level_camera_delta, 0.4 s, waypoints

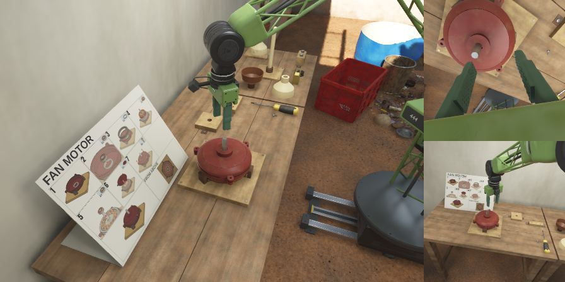R 27 541 727, 0 100 0, -38 0 93, 61. Base. Camera 728, 0 65 76, 100 0 0

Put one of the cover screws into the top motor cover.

R500500501500500500500 B500500405
